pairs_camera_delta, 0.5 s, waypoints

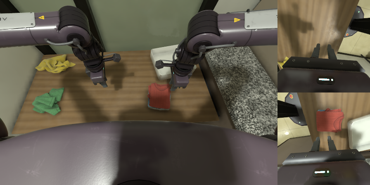R 162 -33 535, 1 44 90, 0 -90 44, 26. L -167 -50 545, 0 43 90, 18 89 -42, 26. Base. Head 0 64. Camera 721, 0 -43 -90

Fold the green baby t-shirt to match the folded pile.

R: position x=+0 y=+1 z=-1 rotation rx=+0.1 ry=+0.0 rz=+0.0 | L: position x=+0 y=+1 z=-1 rotation rx=+0.1 ry=+0.0 rz=+0.1 | base forward=+13 left=+126 turn_left=+6.9
